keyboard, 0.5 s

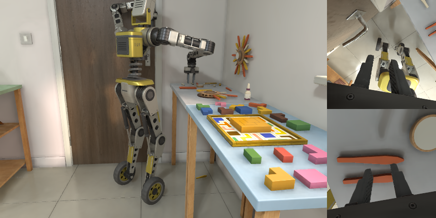R 223 264 1865, -2 100 6, 98 1 17, 32. L -110 -155 2034, 0 100 0, 71 0 -70, 28. Base. Camera 1145, 0 26 97, 100 0 0

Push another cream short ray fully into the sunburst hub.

R> a30 f1 w117 i2 q1
